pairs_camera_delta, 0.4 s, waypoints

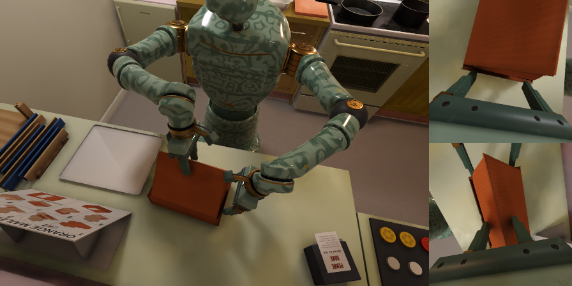R -70 60 627, 6 73 68, -30 66 -68, 48. L 50 159 662, -44 40 80, 30 -78 55, 99. Base. Camera 711, 4 -57 -82

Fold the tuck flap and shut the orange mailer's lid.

R: position x=-2 y=+14 z=+20 rotation rx=-2.0 ry=-0.4 rz=+0.4 grip=-1 | L: position x=-1 y=+7 z=+9 rotation rx=-0.4 ry=+0.5 rz=-0.8 grip=+1 | base forward=+0 left=+0 turn_left=+0.0
